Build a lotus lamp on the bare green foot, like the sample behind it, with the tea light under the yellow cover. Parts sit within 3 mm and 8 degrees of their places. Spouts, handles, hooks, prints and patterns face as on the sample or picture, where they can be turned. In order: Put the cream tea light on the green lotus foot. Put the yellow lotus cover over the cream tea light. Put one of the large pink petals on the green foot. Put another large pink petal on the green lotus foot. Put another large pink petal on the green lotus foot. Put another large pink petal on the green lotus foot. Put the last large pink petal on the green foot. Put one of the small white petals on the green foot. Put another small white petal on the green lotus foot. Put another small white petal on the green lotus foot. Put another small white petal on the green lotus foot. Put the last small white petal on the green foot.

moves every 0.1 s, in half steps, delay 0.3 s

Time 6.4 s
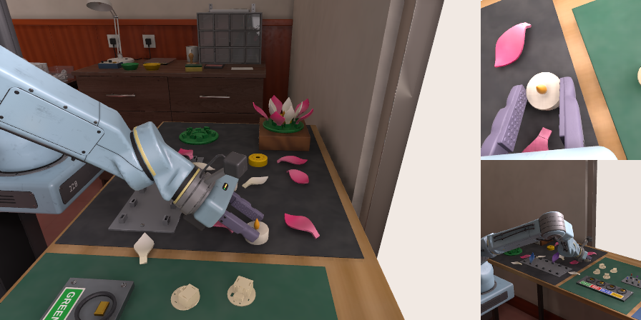C526 R507580341580557483479499402035e406500326

hold
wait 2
R499490503
R498478508500496500500
R493470530500488500500
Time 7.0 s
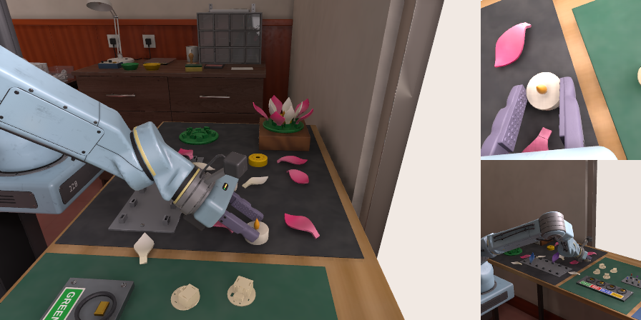C526 R507580341580557483479499402035e406500326

R489468554500478500500
R484470576501470502500
R479472588501464502500
R478476594502462499500
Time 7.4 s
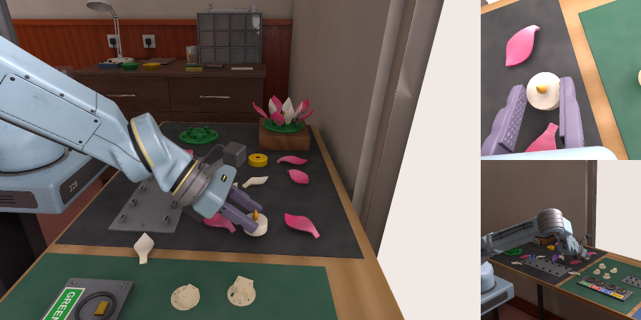C526 R506576344581557486483499401035e405496328

R478478594502462499500
R478484594500462500500
R476486595500460500500
R476490595503460501500
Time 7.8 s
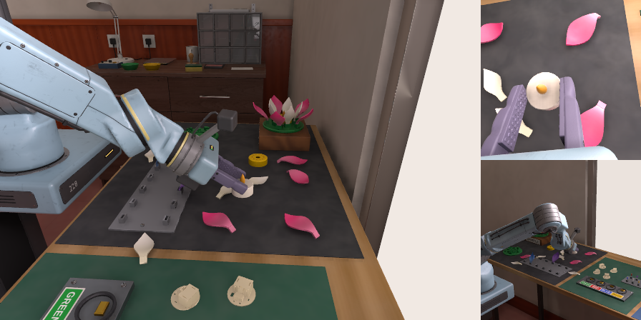C526 R502569362581558506508500400035e402491330

R477492592501462502500
R475496593500462500500
R474498591500462500500
R474498591501462502500
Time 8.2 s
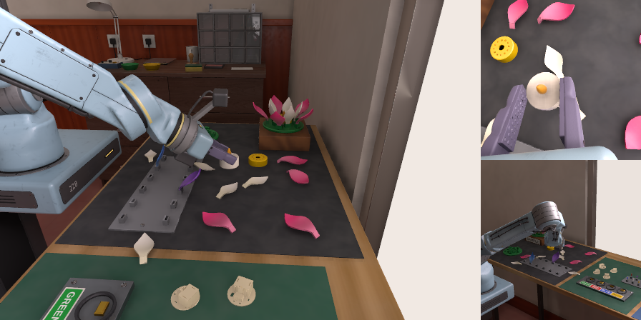C526 R497566382576558530536500407035e403489331

R475498593501462502500
R474500594500462500500
R473504592502462499500
R474504591501462502500
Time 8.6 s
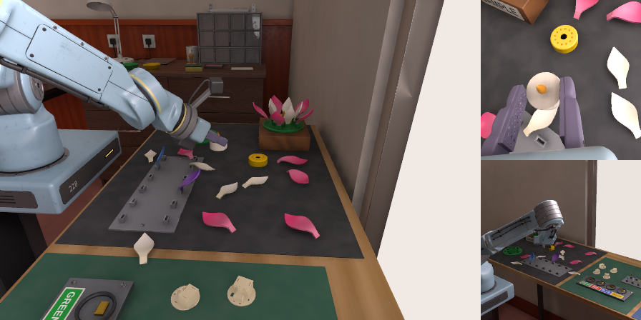C526 R491565402565558550561500421035e408489333

R474506587501462502500
R474508584500464500500
R476510579500466500500
R479512572500470500500
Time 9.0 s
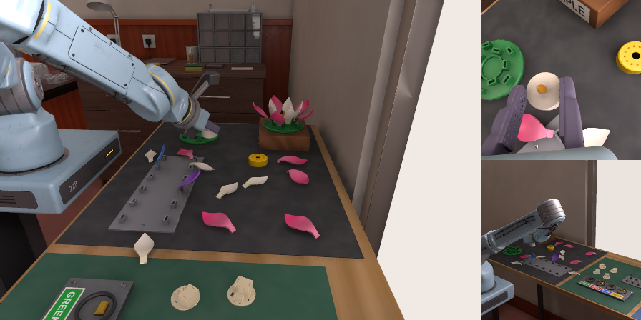C526 R486566422548558566581501441035e418490337

R481516564501472502500
R482518558501474502500
R483520553500478500500
R487518539500484500500
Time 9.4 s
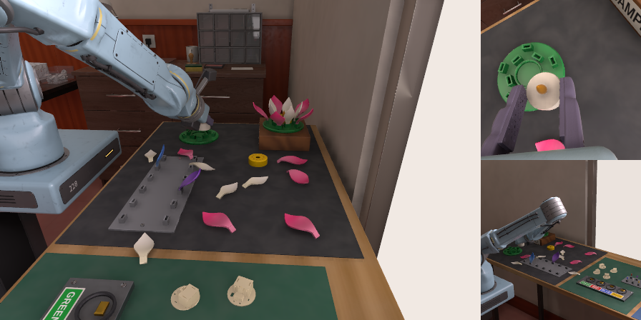C526 R481568440530558576593500463035e430493343

R491514524500490500500
R496506512500494500500
hold
R500500500
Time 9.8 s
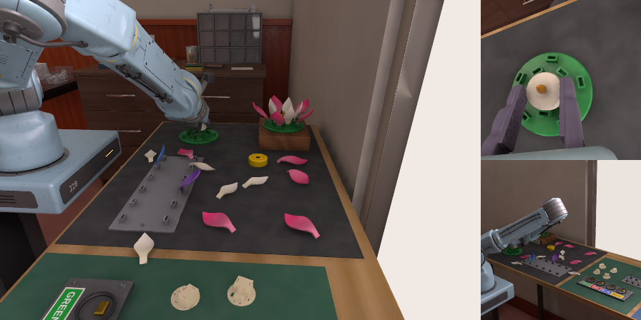C526 R477572451517558580598501479035e440497349

hold
R500502500
R500506500
R497512499499500498500
R497518499
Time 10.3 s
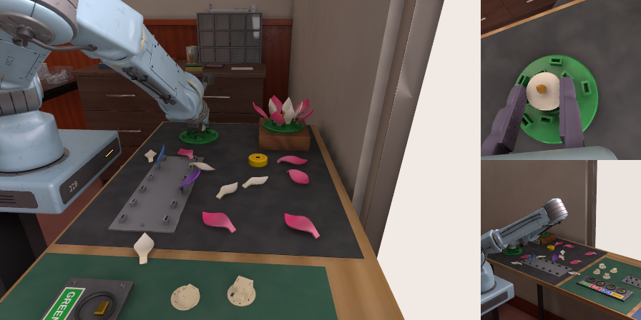C526 R477573452514558580598501481035e441497350

R500518500
R502516499
R500510500
hold
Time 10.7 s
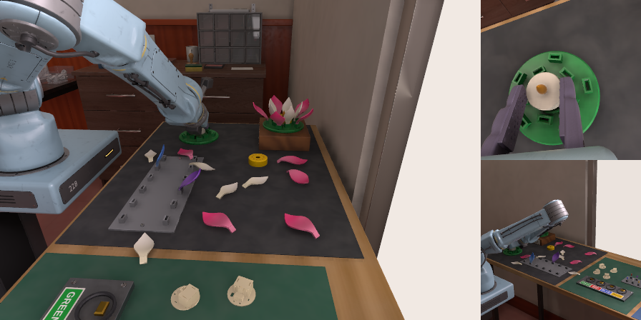C526 R476576452515558580598500481035e442499350

hold
R502504499500500500510
R503504501500500500508
R504502500
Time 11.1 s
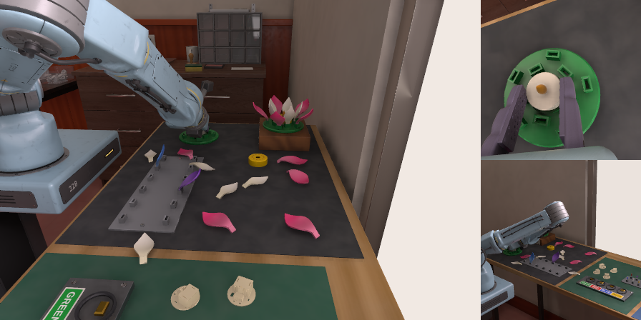C526 R476578452515558580598500481035e443501350

R504500500
hold
hold
hold
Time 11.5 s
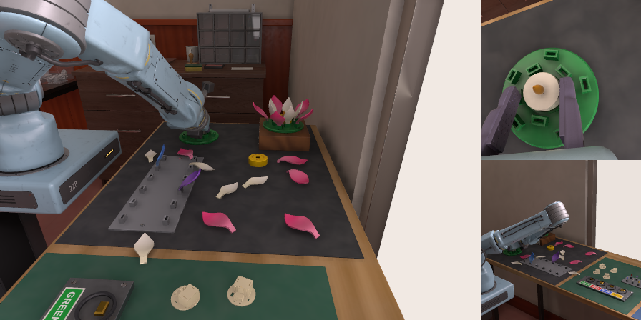C526 R477578452515558580598500482043e443502350

R501490497
R501480490500502500500
R509470476500508500500
R520470460500516500500
R533480447500526500500
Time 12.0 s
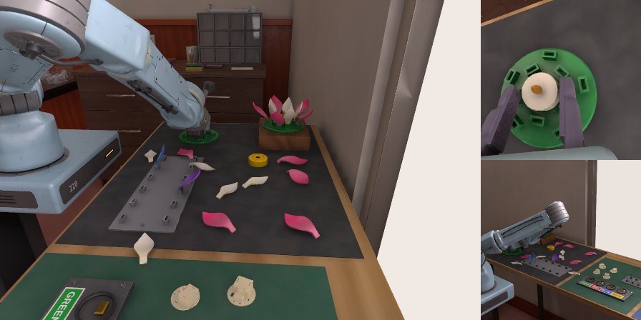C526 R477577452515558580598500481043e443501350

R543494440500532500500
R551500438502536499500
R552500435502538499508
R550500436500536500500
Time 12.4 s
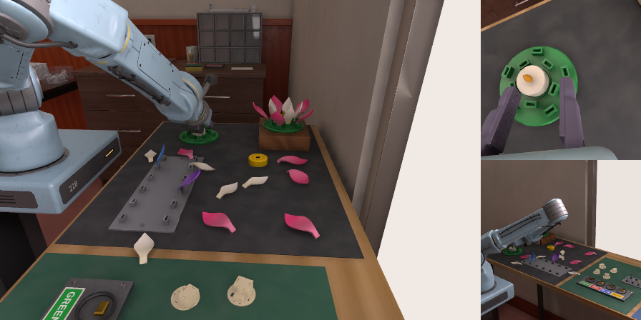C526 R481572444524558578595500470043e436496346

R550500436500536500500e480492491
R552502435499538498500e484492493
R550500433499538498500
R547502435500536500500
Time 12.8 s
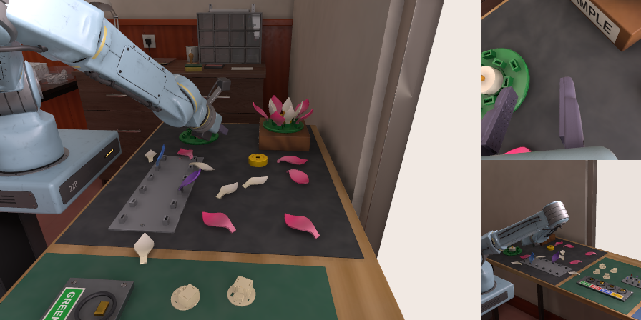C526 R492572430544557569584501446051e430497340

R545502437500534500500
R541502441500532500500
R533502451500528500500
R525502464500520500500
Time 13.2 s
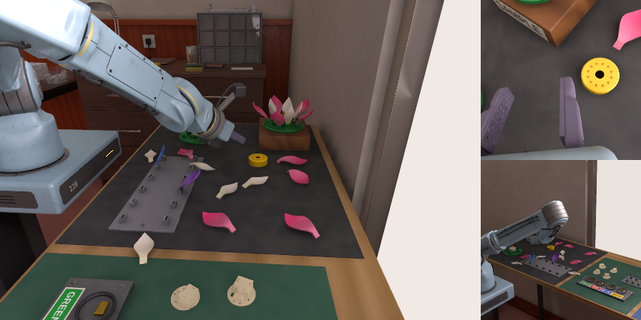C526 R503572416562557554566500425051e427495339

R515500479499512498500
R506500491
hold
hold
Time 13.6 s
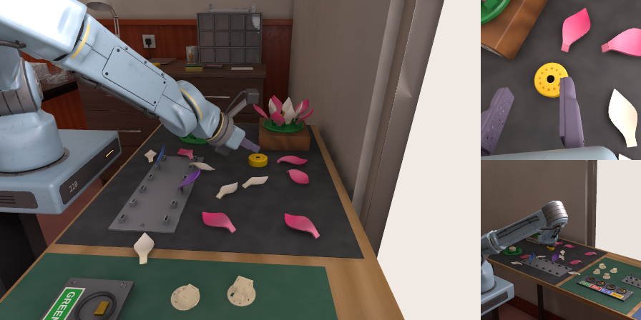C526 R510572405571557541549501413051e426495339

hold
R506508506
R512518509
R517530513499500503500
R517536513
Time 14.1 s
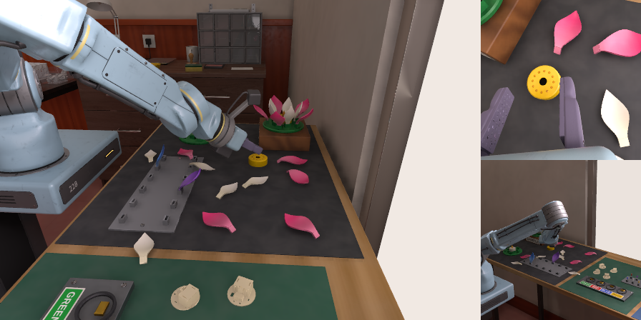C526 R511572404572557539548500412051e426495339

R512534509
R504524502
R500510500
R500504500
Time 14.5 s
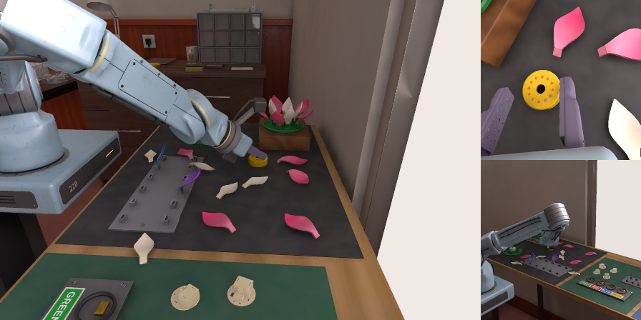C526 R515579407572558539548500412051e433502340

hold
R500500500500500500487
hold
hold
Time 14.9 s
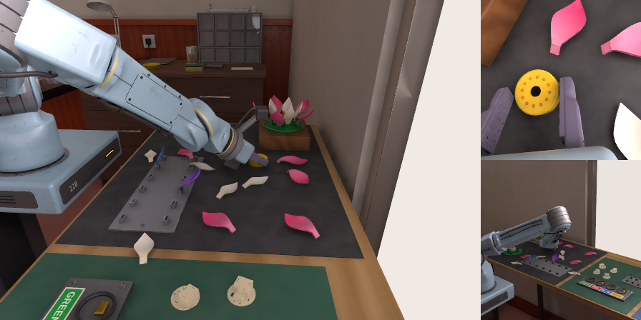C526 R515581407572558539548500412051e433503340

hold
hold
hold
R498490501500500500490
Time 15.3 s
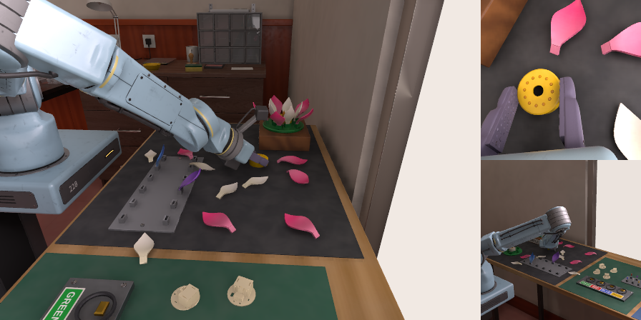C526 R515581407572558539548500412044e433503340

R496476505500498500500
R484458519500488500500
R471446537500478500500
R457440552500472500500
R450442564500466500500
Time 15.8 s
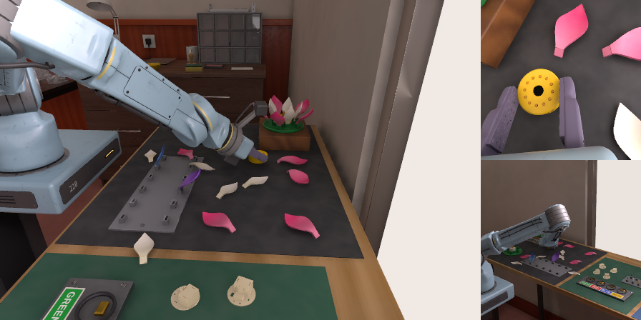C526 R514578408571558540549500413044e432501340

R446454569501462502500
R445470567501460502500
R445484567500460500500
R446496564500462500500
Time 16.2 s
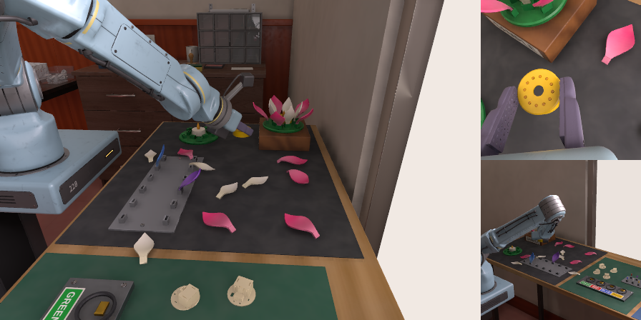C526 R505565420560558555567500426044e428490343

R447506566500462500500
R446514564501462502500
R450518557501466502500
R454520552500470500500
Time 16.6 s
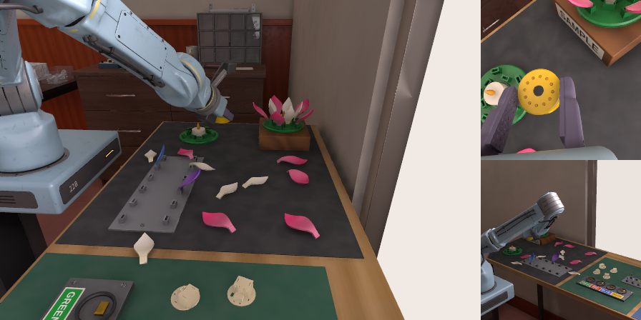C526 R493563434542558570586500448044e428487345

R460522546500474500500
R466520540500476500500
R473516529500482500500
R484510519500488500500
